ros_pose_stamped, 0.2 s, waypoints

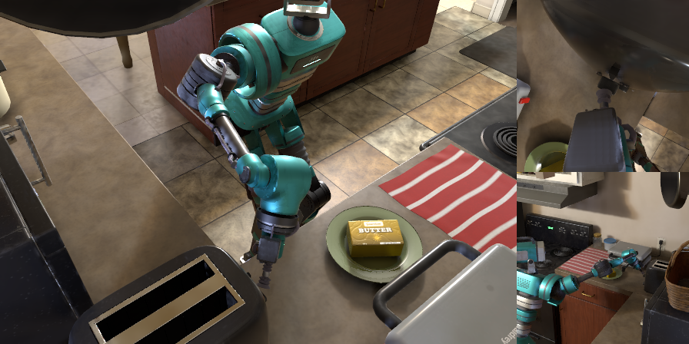R 584 -528 95, 36 -50 -79, -79 -62 4, 40. Camera 907 -781 754, -57 43 -70, 60 80 0
pose: {position: {x: 0.5841, y: -0.5282, z: 0.0954}, orientation: {x: 0.853, y: -0.408, z: 0.284, w: 0.157}}
gripper: {position: 0.0400}

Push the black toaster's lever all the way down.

pose: {position: {x: 0.5722, y: -0.5041, z: 0.1244}, orientation: {x: 0.853, y: -0.408, z: 0.284, w: 0.157}}
